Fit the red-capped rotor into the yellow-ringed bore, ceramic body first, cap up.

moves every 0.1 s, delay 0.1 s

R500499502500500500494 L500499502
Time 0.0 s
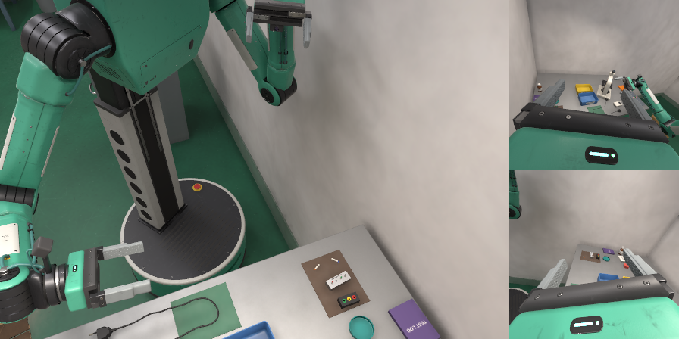C549 R448665333593515532536460416110e350690388 L509609430495515401400491504110e516690502

R507502503500501502500
R520506506501502505491
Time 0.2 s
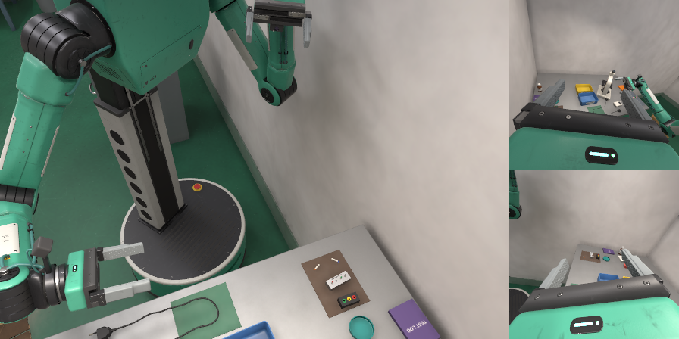C549 R448665333594515532535460415104e350690388 L509608430495515401400491504110e516690502

R533510510501502507500
R543513512501503509490
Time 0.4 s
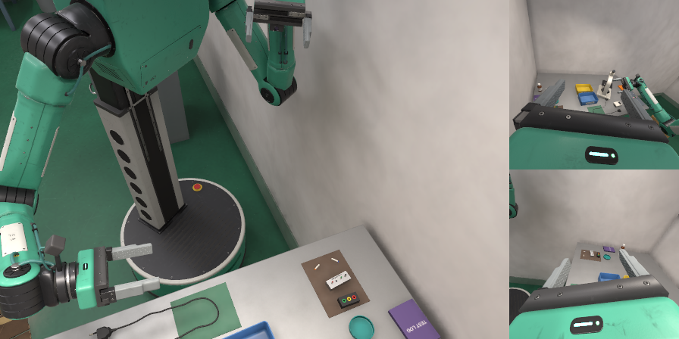C549 R453667334593519531536462415095e350690387 L509608430495515401400491504110e516690502

R548515512501504510500
R550517513501504510490
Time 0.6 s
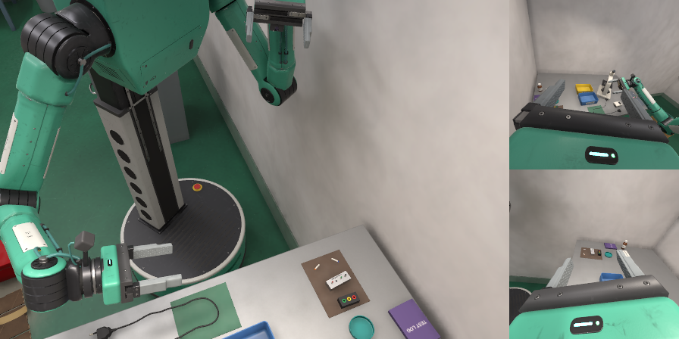C549 R463670337592525529537466414085e352689384 L510609430495515401400491504110e516690502

R549518513501504510500e523500483
R548518513501504510491e528501483
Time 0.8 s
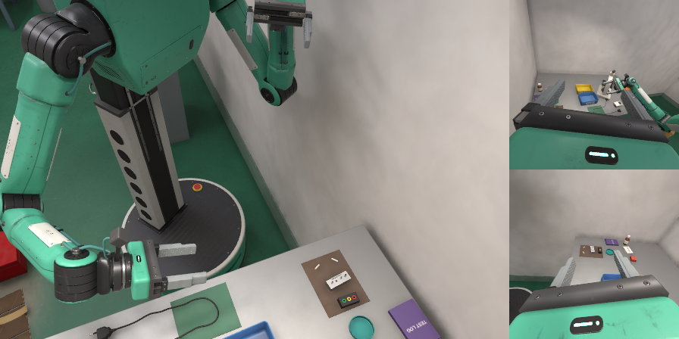C549 R474674339591531527537469412075e356688380 L510609430495515401400491504110e516690502

R548518513501504510500e531501483
R548519512501504510490e534502484
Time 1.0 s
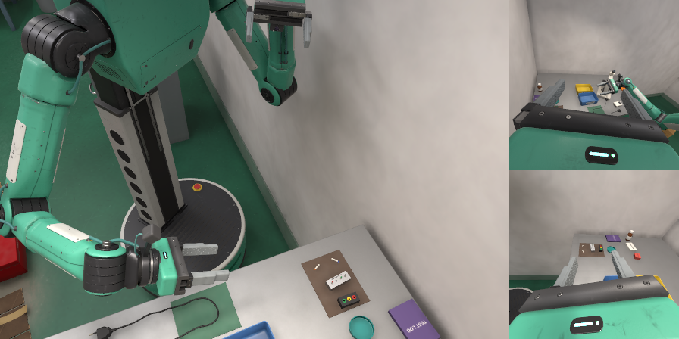C549 R485678342589537525537473411066e361689377 L509609430495515401400491504110e516690502

R547520512501504510500e538503487
R548521513502504510490
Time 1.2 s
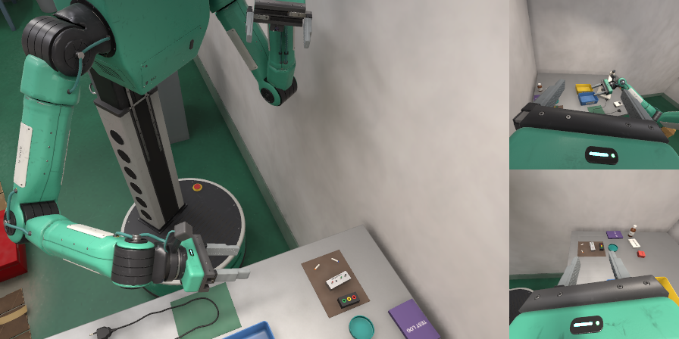C549 R495682344587544524536476410056e368689373 L510609430495515401400491504110e516690502

R547522513502504510500 L499499502
R546523512501504510491
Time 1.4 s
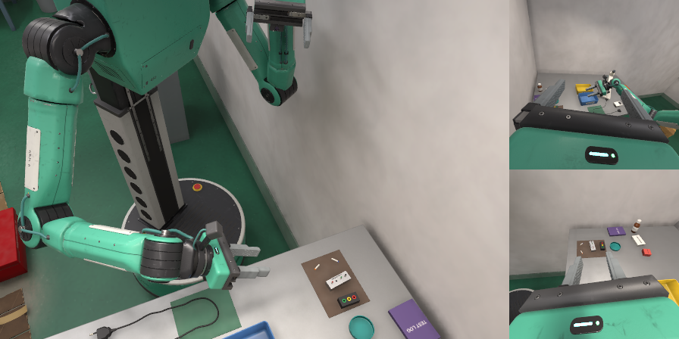C549 R503686346585548522536479409046e377690371 L510609430495515401400491504110e516690501

R545525512501504510500
R545526512501504510500e549504504
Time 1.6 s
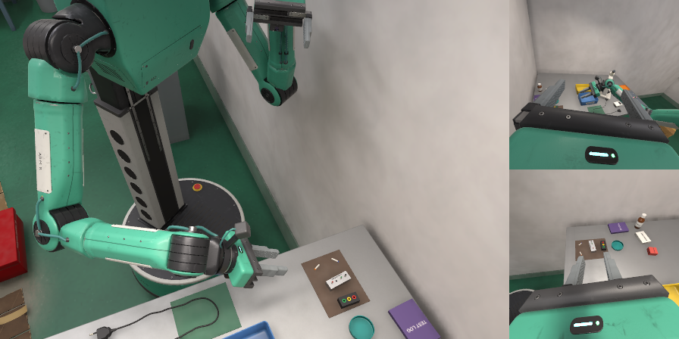C549 R515692349581555520535484408037e386690370 L509609430495515401400491504110e516690501

R543528512501504510500e549504507
R542531512501504510500
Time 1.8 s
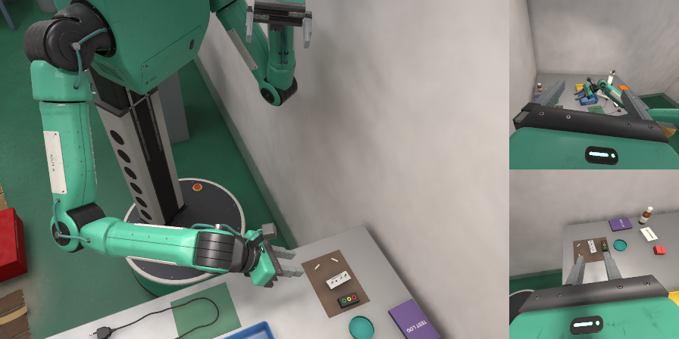C549 R525698351577561519533487407037e395691370 L509608430495515401400491504110e516690501

R538533511501504510500
R534533510501504510500
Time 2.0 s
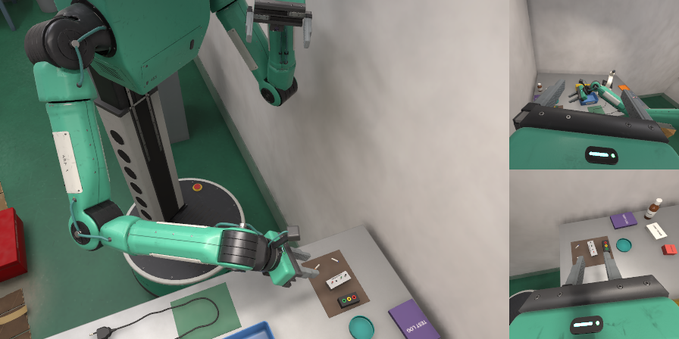C549 R534705354573566518532490406037e405692372 L509609430495515401400491504110e516690501

R527532508501504510500
R521530506502504510500
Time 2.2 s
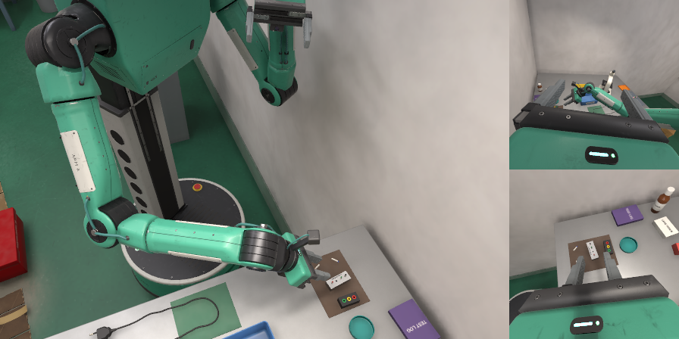C549 R541712356568571516530493405037e413691373 L510609430495515401400491504110e516690501

R514526504502504509500
R508522503501503508500
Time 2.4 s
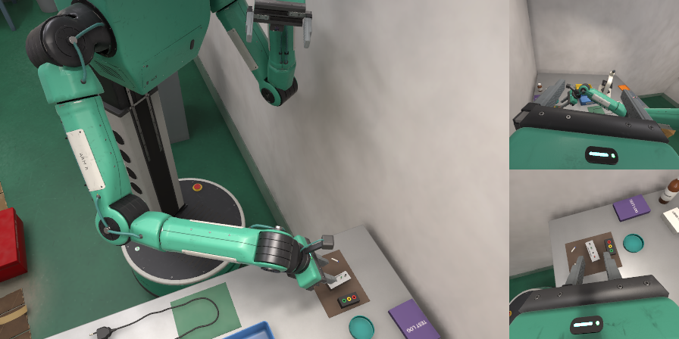C549 R545719356563576516528497404037e420690375 L510609430495515401400491504110e516690501

R503516503500502506500e515498506
R501510502500502504500
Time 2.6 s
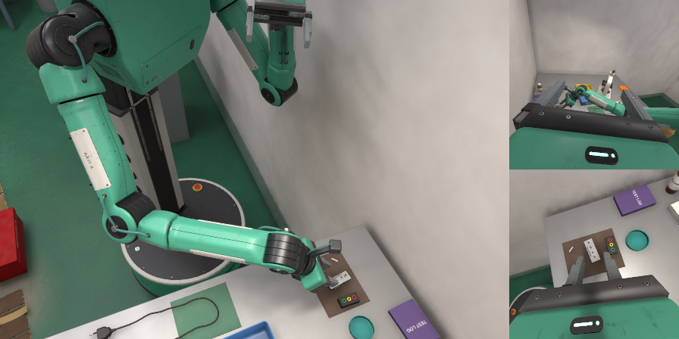C549 R546724357559579515526499403037e424689375 L510609430495515401400491504110e516690501

R500505502
R499501500500500501500
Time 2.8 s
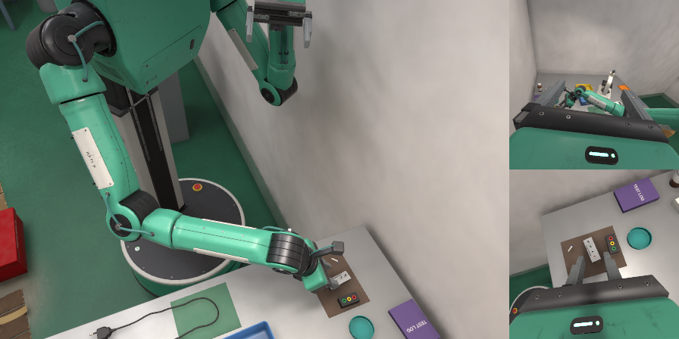C549 R547725357558580515525500403037e426689377 L509608430495515401400491504110e516690502

hold
hold
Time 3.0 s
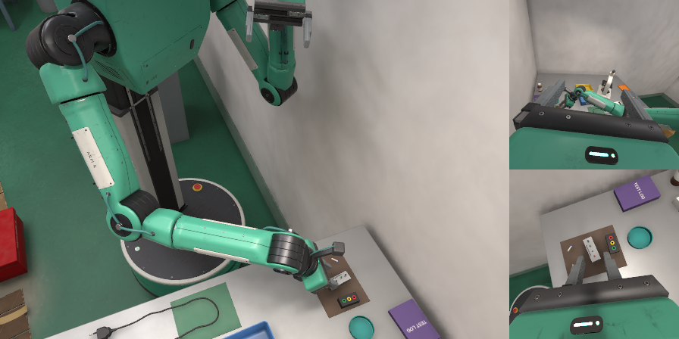C549 R547726357557581515525500403037e426689377 L509608430495515401400491504110e516690502

R500499501
hold
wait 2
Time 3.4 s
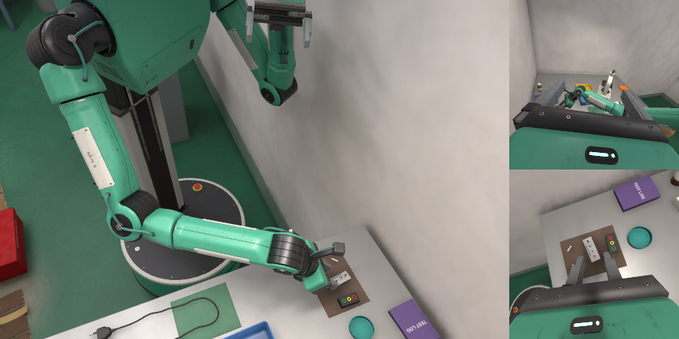C549 R547726357557581515525500403037e426689377 L509609430495515401400491504110e516690502

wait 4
R499498502
hold
hold
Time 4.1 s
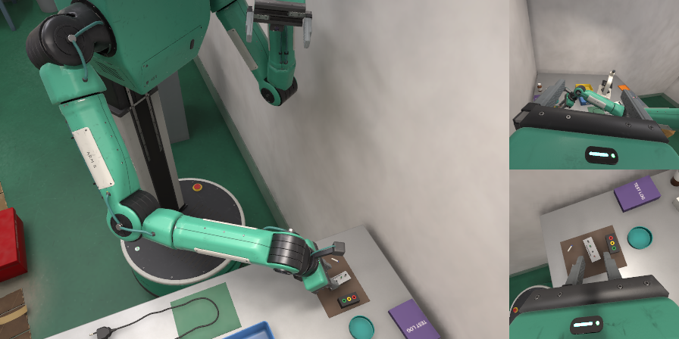C549 R547725357557581515525500403037e426689377 L509609430495515401400491504110e516690502

R499500501500500500476
R502504503
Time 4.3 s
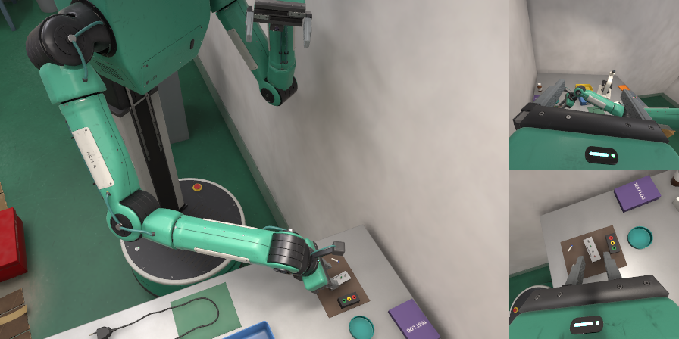C549 R547725357557581515525500403036e426689377 L509609430495515401400491504110e516690502

R506509504
R508514505
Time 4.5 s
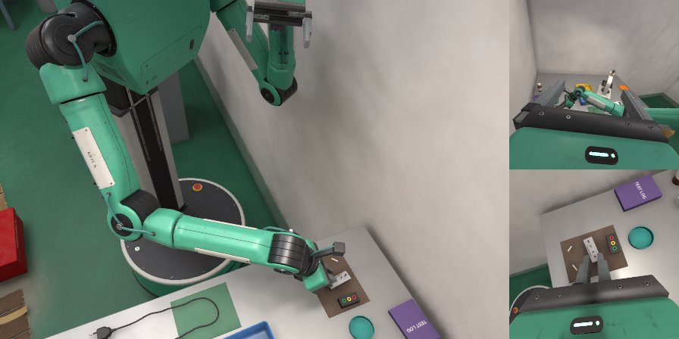C549 R547727358557581515525500403013e426689377 L509608430495515401400491504110e516690502

R507517504
R504514503
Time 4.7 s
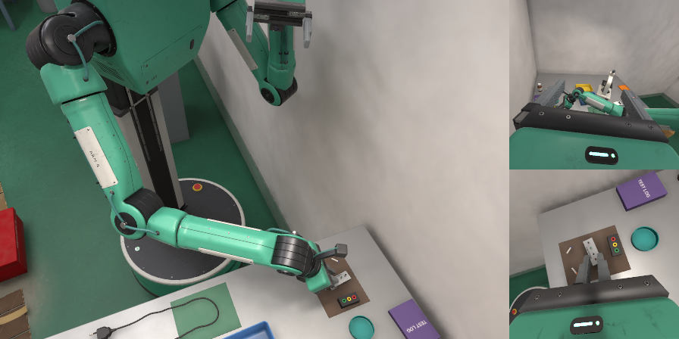C549 R549730359557581515525500403013e428689378 L510609430495515401400491504110e516690502

R502510502
R500506501
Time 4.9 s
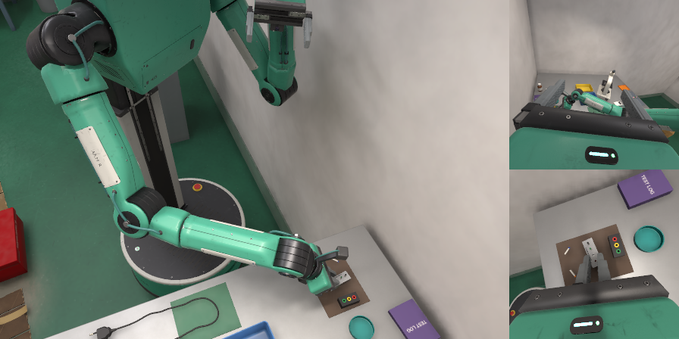C549 R550734359557581515525500403013e429689379 L510609430495515401400491504110e516690502

R500503501
R500501501
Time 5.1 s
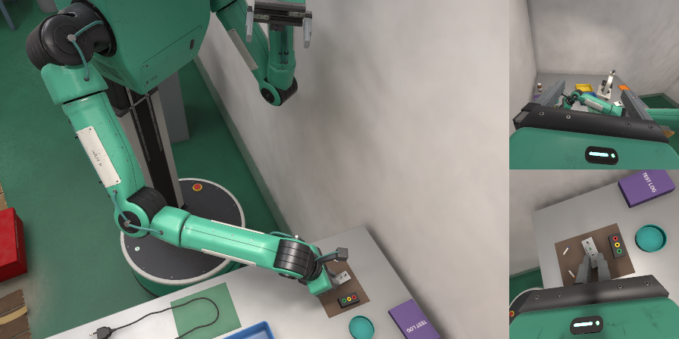C549 R550735359557581515525500403013e430689379 L509609430495515401400491504110e516690502

hold
hold
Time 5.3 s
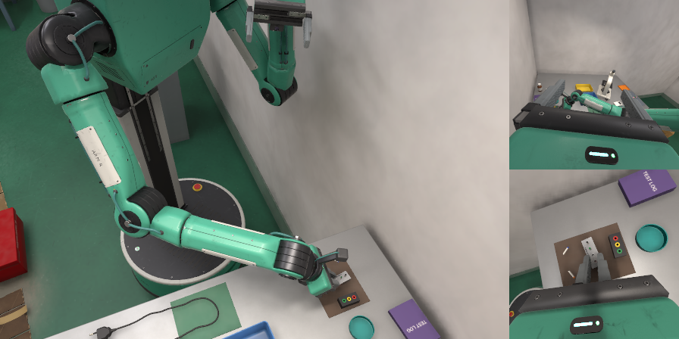C549 R551735359557581515525500403013e430689379 L509608430495515401400491504110e516690502

R499499501500500500487
hold
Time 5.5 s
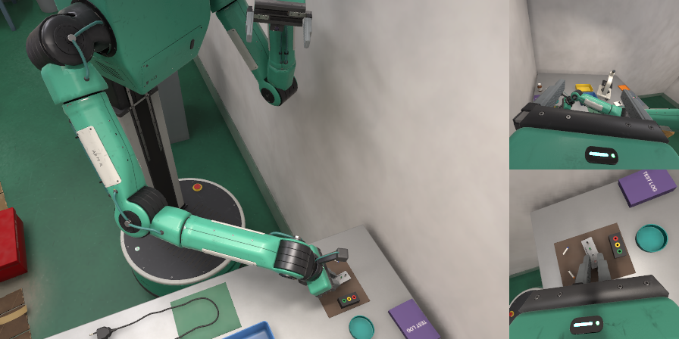C549 R551735359557581515525500403009e430689379 L510609430495515401400491504110e516690502

hold
hold
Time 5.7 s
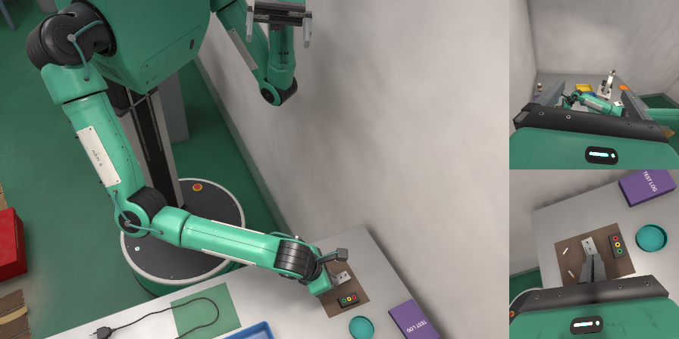C549 R551735359557581515525500403003e430689379 L509609430495515401400491504110e516690502

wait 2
R499497501
R499495501
R500492500
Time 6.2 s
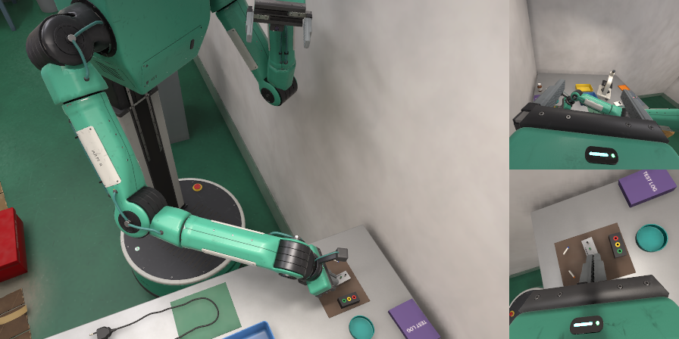C549 R550735359557581515525500403003e430689379 L510609430495515401400491504110e516690502

R500491500
R499490501
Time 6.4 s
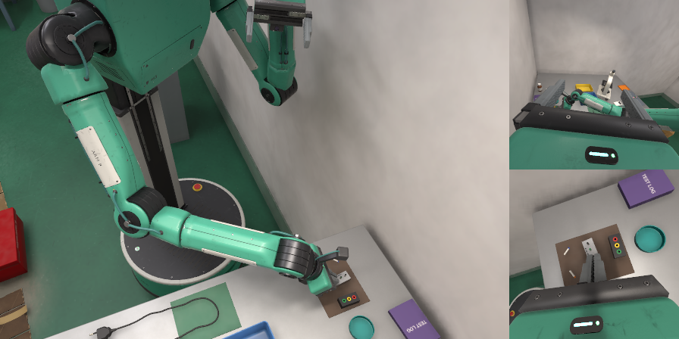C549 R551733359557581515525500403003e430689379 L510609430495515401400491504110e516690502

R500490501
R503491497
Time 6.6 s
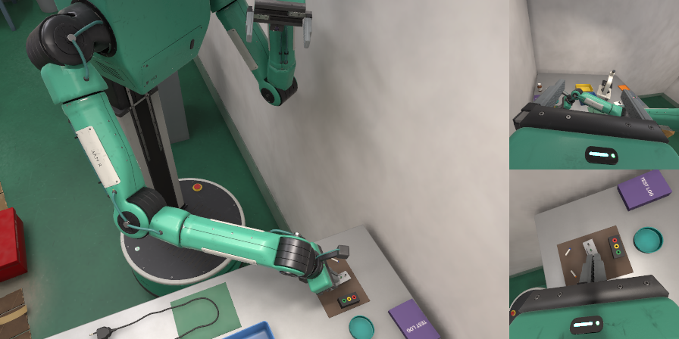C549 R550732359557581515525500403003e430689379 L510609430495515401400491504110e516690502

R506493493
R509497490
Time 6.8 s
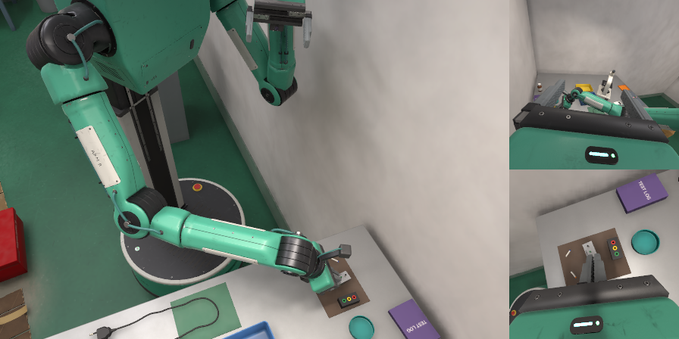C549 R552730358557581515525500403003e430688378 L509608430495515401400491504110e516690502

R511499488
R509500491
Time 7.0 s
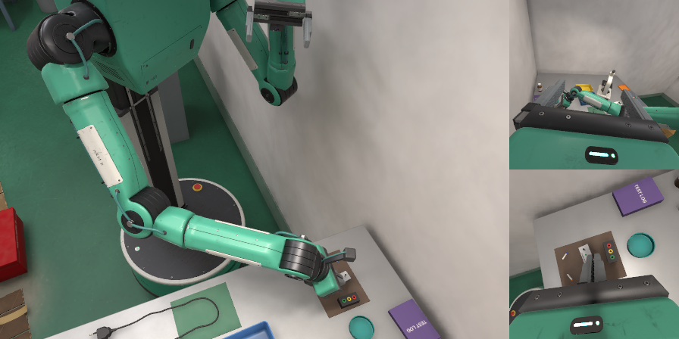C549 R553730356557581515525500403003e433686377 L509608430495515401400491504110e516690502

R505500495e510497502
R501500498e506500503
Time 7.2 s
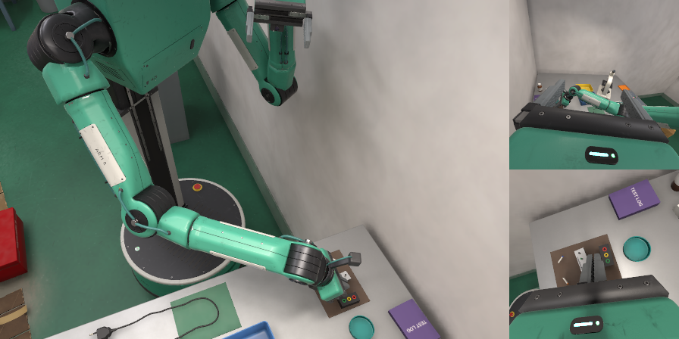C549 R556730354557581515525501403003e436685377 L510609430495515401400491504110e516690502

Re503499502
hold
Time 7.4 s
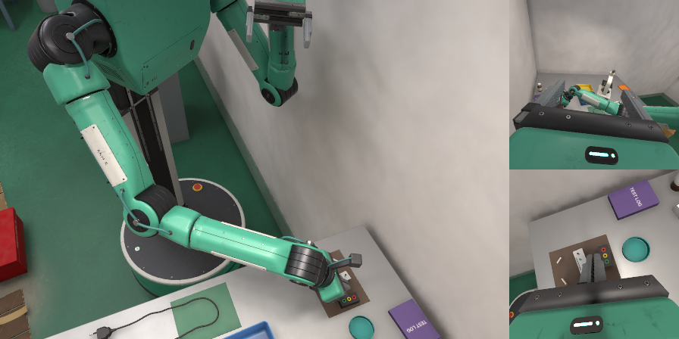C549 R556730353557581515525500403003e436685377 L510609430495515401400491504110e516690501

hold
hold
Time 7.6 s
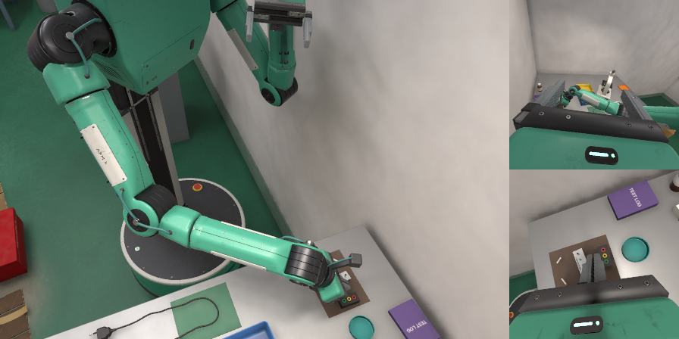C549 R556730353557581515525500403003e437685377 L509608430495515401400491504110e516690501

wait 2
R503499496
R507500492
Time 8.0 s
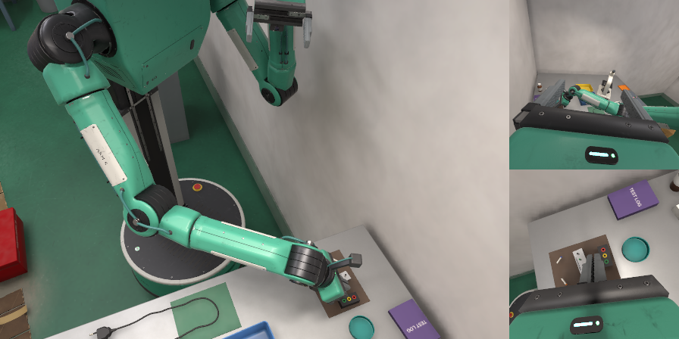C549 R556730353557581515525500403003e437685377 L510609430495515401400491504110e516690501

R508500491
R507501493
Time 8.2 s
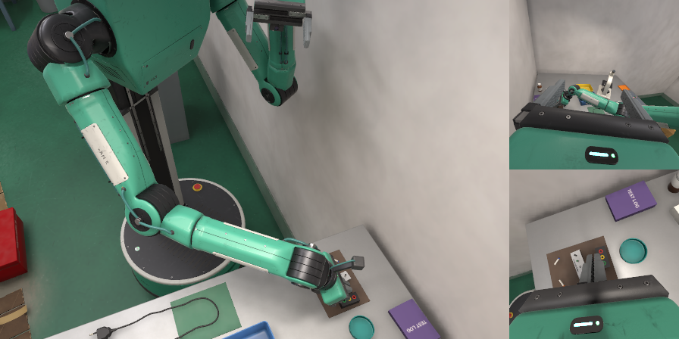C549 R558730351557581515525500403003e439683377 L509608430495515401400491504110e516690501

R505501495
R502502497
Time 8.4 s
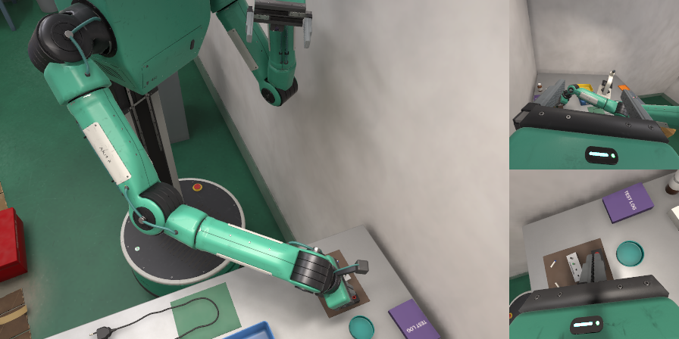C549 R559731350557581515525501403003e441681376 L510609430495515401400491504110e516690501

R500501499
R500501500
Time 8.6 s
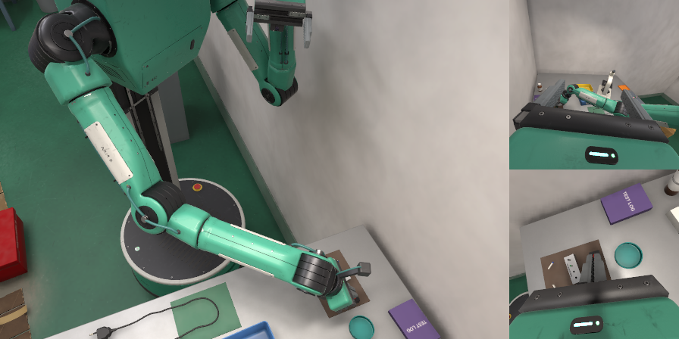C549 R560732349557581515525500403003e442680376 L510609430495515401400491504110e516690501

R499501500
R499502501
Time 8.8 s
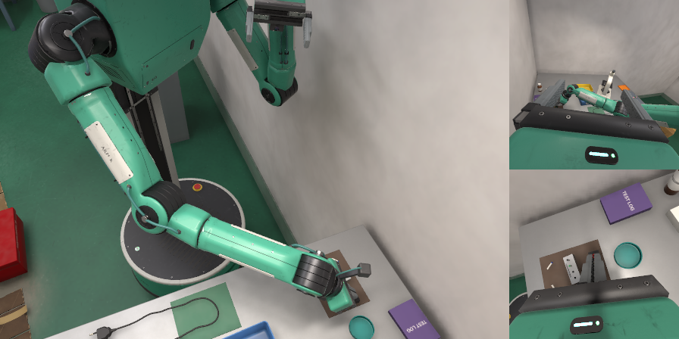C549 R560732349557581515525500403003e443680376 L509609430495515401400491504110e516690501

R499502501
R499502501
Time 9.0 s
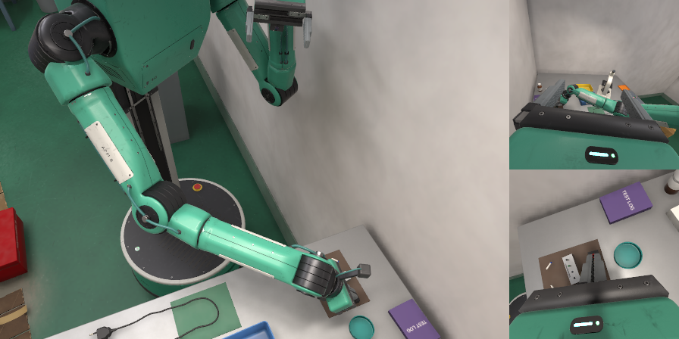C549 R560733348557581515525500403003e443680377 L510609430495515401400491504110e516690501

hold
hold
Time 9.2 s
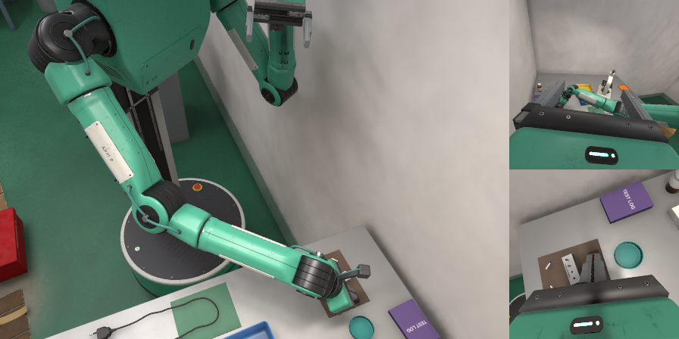C549 R560734348557581515525500403003e443680377 L509608430495515401400491504110e516690501

hold
R499501501
R499503501
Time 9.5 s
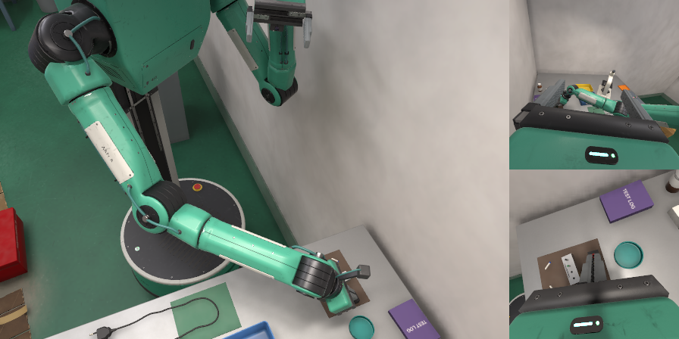C549 R560734348557581515525500403003e443680377 L510609430495515401400491504110e516690501

R499504501
R500503501
